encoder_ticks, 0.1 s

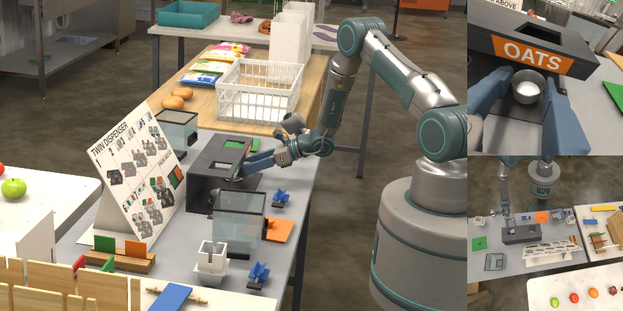R joints 42 64 100 121 57 15, 642 -310 56, 90 16 -41, 17 -98 -1, 56. Torso joints 203. Base. Camera -29 1536 888, 34 -86 -38, -92 -38 4
2527,2779,3189,3422,2698,2220,56,203,0,0,2048

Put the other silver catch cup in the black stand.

2507,2794,3157,3435,2685,2232,46,203,0,0,2048
